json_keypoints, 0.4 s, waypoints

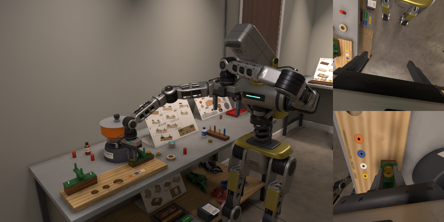R 514 -472 75, -1 -1 -100, 25 -97 1, 27. L 276 -38 393, 0 0 -100, 0 100 0, 110. Base. Camera 1245 637 773, -63 -71 -31, -74 67 -3
{"right": {"points": [515.2, -470.9, 195.3, 508.3, -448.9, 75.2, 520.0, -494.6, 75.5]}, "left": {"points": [275.5, -37.3, 512.5, 275.4, 27.4, 392.3, 275.7, -102.6, 392.7]}, "base": [0.0, 0.0, 0.000]}

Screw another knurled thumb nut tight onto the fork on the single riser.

{"right": {"points": [517.4, -468.9, 195.1, 509.8, -440.3, 75.1, 525.1, -497.5, 75.1]}, "left": {"points": [276.4, -37.2, 512.2, 276.2, 27.5, 392.1, 276.5, -102.5, 392.4]}, "base": [-0.1, 0.0, 0.000]}
